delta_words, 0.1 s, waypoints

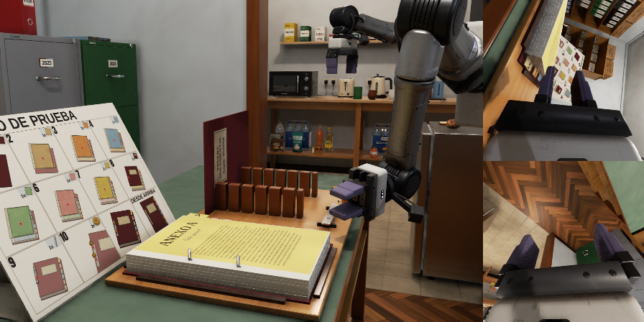R 343 9 1611, 0 100 0, -76 0 -65, 94. L 186 249 830, -79 13 -60, -4 -99 -16, 30. Base. Camera 340, 0 20 98, 100 0 0

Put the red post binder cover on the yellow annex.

R near 1 L right 15 up 82 away 13 tipaway 11 ccw 10 tipleft 5 B500500500
